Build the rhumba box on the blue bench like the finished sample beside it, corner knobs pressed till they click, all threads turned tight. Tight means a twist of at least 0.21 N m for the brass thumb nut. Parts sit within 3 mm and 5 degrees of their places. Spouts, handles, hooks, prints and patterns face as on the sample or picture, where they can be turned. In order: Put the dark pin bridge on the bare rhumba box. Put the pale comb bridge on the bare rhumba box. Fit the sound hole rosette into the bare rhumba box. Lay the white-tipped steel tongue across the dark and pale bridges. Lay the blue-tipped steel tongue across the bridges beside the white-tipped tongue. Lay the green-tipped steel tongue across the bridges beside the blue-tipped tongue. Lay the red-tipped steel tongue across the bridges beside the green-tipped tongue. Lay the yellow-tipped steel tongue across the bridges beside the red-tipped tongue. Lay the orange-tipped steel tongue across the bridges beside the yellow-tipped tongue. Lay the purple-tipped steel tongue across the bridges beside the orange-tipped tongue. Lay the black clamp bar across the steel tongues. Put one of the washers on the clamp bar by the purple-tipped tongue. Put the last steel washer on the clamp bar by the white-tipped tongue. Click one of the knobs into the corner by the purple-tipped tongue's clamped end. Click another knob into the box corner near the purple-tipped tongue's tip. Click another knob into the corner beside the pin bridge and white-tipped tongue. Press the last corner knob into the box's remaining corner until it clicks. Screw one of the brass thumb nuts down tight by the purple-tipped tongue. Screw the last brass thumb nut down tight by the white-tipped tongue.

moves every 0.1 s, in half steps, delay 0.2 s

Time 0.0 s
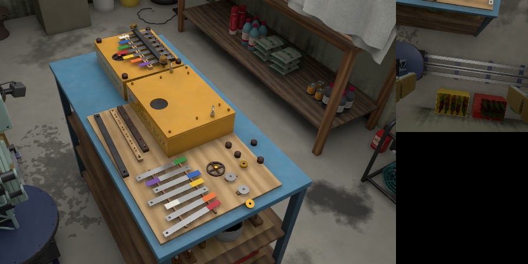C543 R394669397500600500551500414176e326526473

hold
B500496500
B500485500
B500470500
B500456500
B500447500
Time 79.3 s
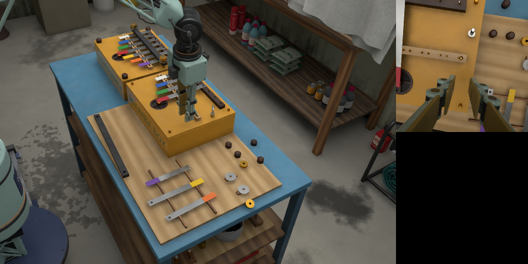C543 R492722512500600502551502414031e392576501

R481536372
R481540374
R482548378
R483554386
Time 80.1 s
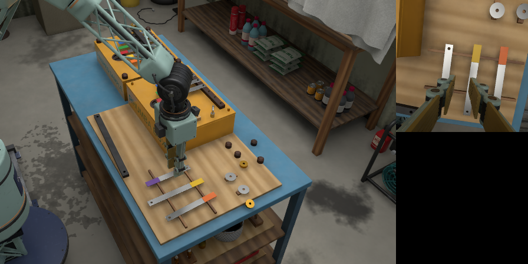C543 R484739463500600502551502414031e395578476

R497540482
R498526494
R502512499
R502504499498500499500
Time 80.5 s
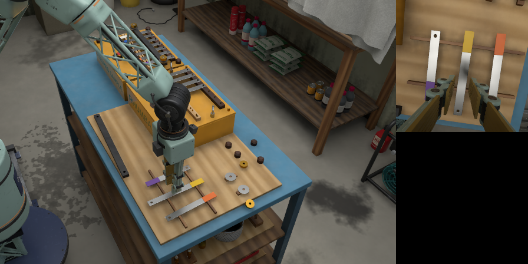C543 R483749456499600501551501414031e400582471

hold
hold
R500516500
R501532502
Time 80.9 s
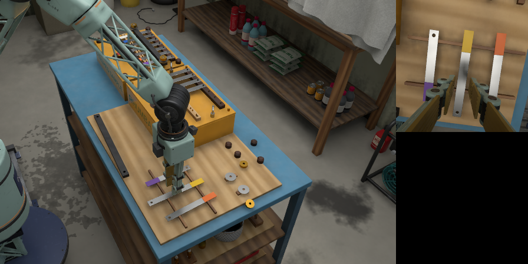C543 R483750456500600500551500414031e400582471

R501540502
R498532501
R498518499
R500508500500502500482
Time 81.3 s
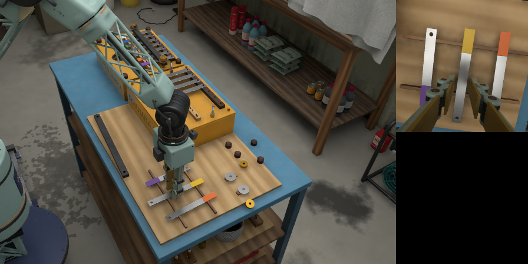C543 R483755456500600500551500414031e403585471

hold
hold
hold
hold
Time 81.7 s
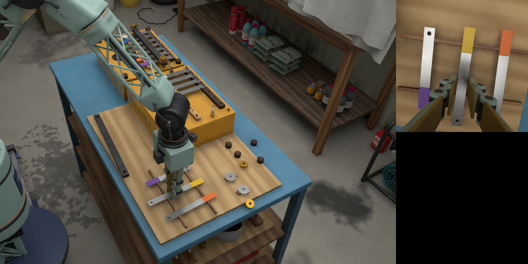C543 R483757456500600500550500414021e405586471

hold
R500496500500500500492
R500482500
R501464502
R501442510500510500500
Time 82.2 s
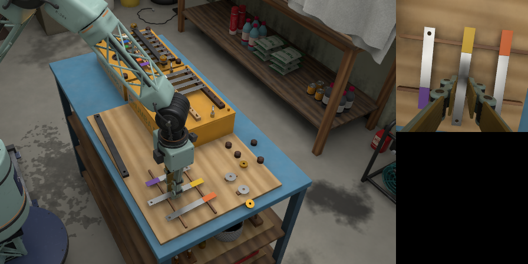C543 R483757456500600500550500414019e405586471

R503426524500522500500
R506414548500544500500
R510414568500562500500
R513430578501572502500
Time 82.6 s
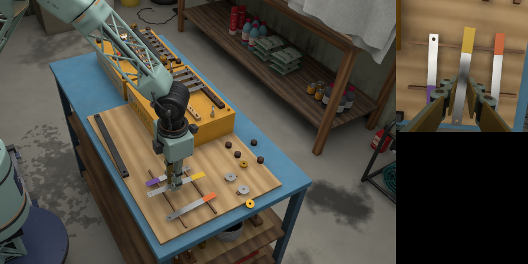C543 R484746459500600500544500410019e398581473

R511446578501572502500
R513460578502572501500
R511466578502574501500
R511472578504574499500
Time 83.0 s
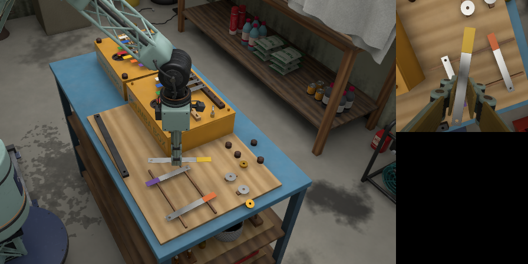C543 R486731473500600499497499400019e392575482

R511474580504574499500
R511476578502574499500
R511480578502574499500
R513484578502574499500
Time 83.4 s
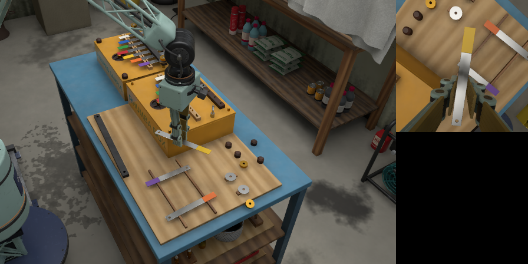C543 R488725489500600499447499415019e390574490

R511486578502574499500
R511488580502576499500
R511490580504576499500
R511492578504574499500
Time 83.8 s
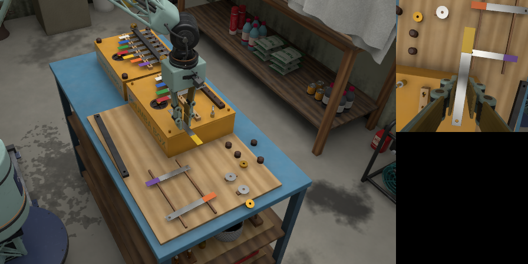C543 R490721505500600499411499454019e390574497

R511496578504574499500
R511496578502574499500
R511500578502574499500
R511502580502574499500
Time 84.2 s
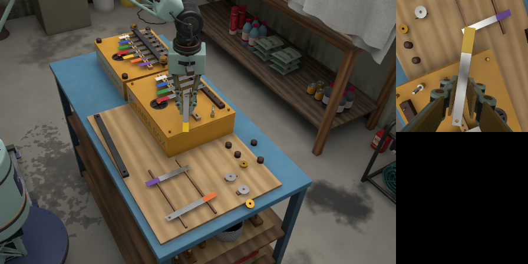C543 R492719522500600499400500506019e392576505

R511506578502574499500
R512510576502572499500
R510514568502564499500
R508516556501552498500
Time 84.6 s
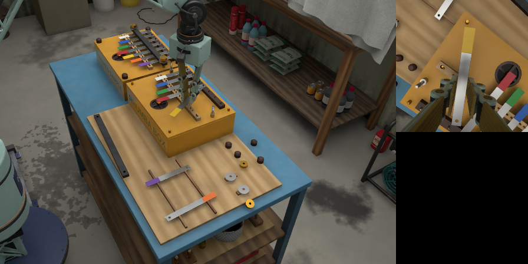C543 R495720538500600499418500557019e394579513

R506520540501538498500
R502518522504524499500
R501512510504512499500
R501506504
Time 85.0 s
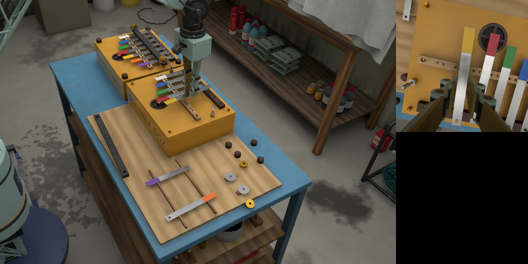C543 R496723550500600498445501584019e397583520

hold
hold
hold
R498504499
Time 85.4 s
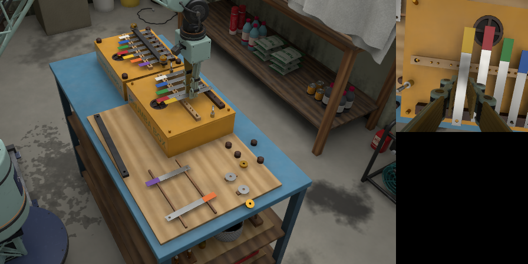C543 R497725551500600500450500586019e398583520

R498508499
R498512499
R500514500
R500514500
R500514500
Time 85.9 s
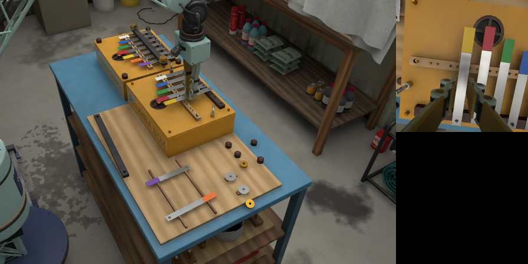C543 R496726551500600500450500586019e398583520

R500508500
hold
R500500500
hold
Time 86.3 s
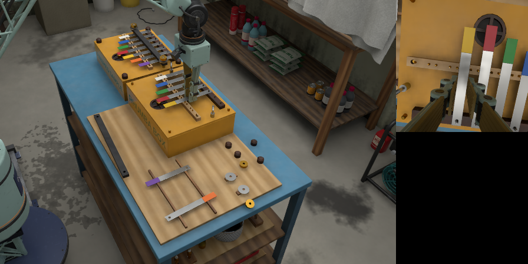C543 R496729551500600500450500586019e399584520

R500500500500498500510
R500500500500498500507
hold
hold
R500498500
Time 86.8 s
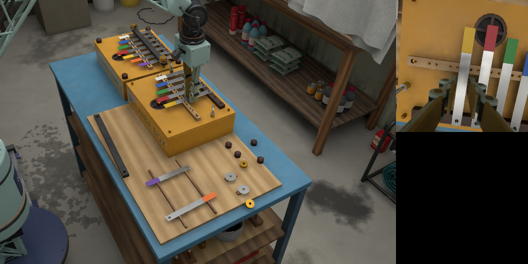C543 R496729551500600500449500586024e399584520

R500484500
R501470496
R500460473
R500462446
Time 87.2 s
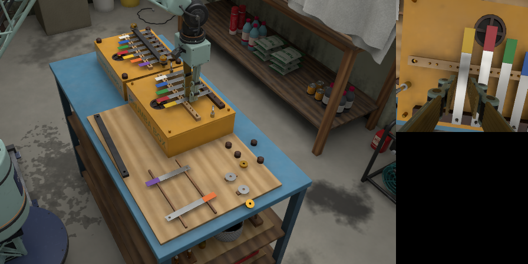C543 R496727551500600500449500586027e399584520

R500472410
R502486387
R504500374
R501506372498498501504
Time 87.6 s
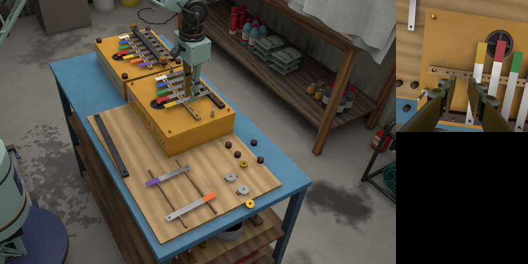C543 R497720538501600500449500586027e396580514

R501514372
R503518372
R503524372496498501500
R503526372
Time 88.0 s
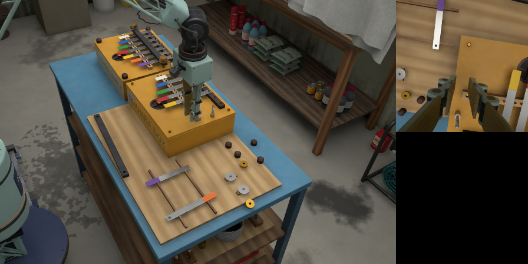C543 R497722512500600501448499585031e395578501

R501530372
R502532374
R503538376498498499500
R501540379
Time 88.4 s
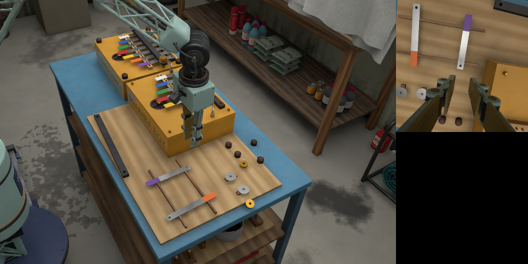C543 R497727486500600501447499585031e398579489

R501544379496498499500
R504548386
R504550401
R502548416
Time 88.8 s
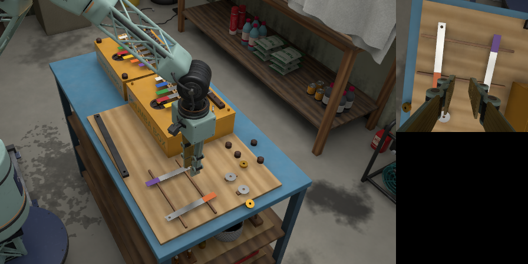C543 R498736461500600502446499584031e402583475

R500548437
R499542456
R502534479
R502522491498498499500
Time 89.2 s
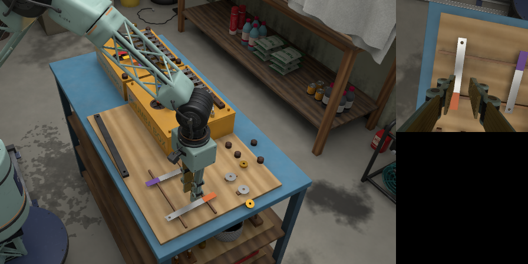C543 R498745445500600501446499584031e407588466

R499512498
hold
hold
hold
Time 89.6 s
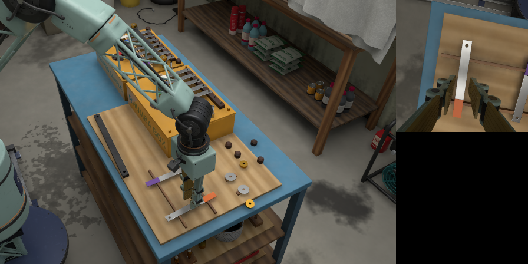C543 R498749443500600501445500584031e409591464

R500516500
R500532500
R500540500
R500532500
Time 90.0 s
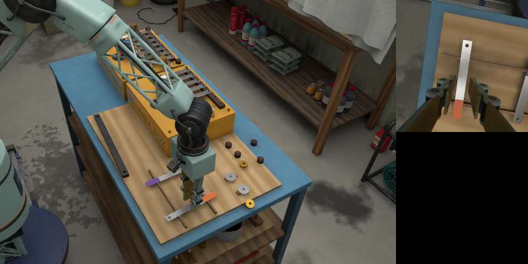C543 R498751443500600500445500584031e409591464

R502516499
R500506500500500500482
hold
R500500500
